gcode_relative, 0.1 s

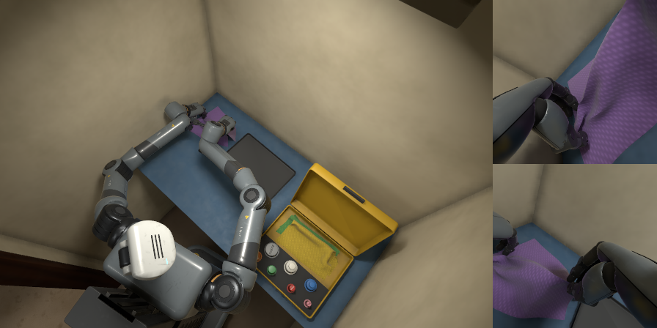R 674 186 100, 6 15 -99, 99 -10 5, 0, tips 17 41 122, 24 55 124, 6 58 123, -14 43 57. L 705 365 17, 7 13 -99, -97 24 -3, 37, tips 17 -19 123, 26 -73 125, 6 -72 125, -13 -40 65. Camera 102 -263 1261, 37 21 -91, 50 -87 0

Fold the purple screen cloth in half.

T1 G91 G1 X-0.8 Y0.8 Z1.9
T2 G91 G1 X0.0 Y0.0 Z0.0 A0.0 B0.0 C0.0 S35.2
